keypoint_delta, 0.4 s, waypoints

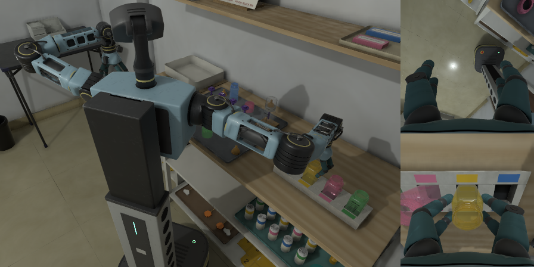R 459 797 774, 0 100 0, -64 0 77, 46, tips 19 -31 130, 19 32 131, -19 31 131, -19 -31 131. L -402 603 1177, 0 100 0, 94 0 -34, 112, tips 19 66 131, 19 -66 131, -19 -66 131, -19 66 131. Base. Camera 893, 0 62 78, 100 0 0

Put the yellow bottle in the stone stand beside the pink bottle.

R500508499494501507505501495t499500500i500501500m500499500r500499500 L500500500 B500500500
